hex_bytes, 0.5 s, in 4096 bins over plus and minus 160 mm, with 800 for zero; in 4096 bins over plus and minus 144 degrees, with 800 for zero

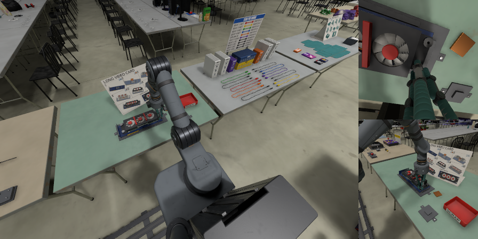R -155 752 587, 0 100 -1, 4 1 100, 19. Base. Camera 800, 0 80 59, 100 0 0

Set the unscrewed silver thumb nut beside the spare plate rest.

8037F47B9800800800EDA800800800
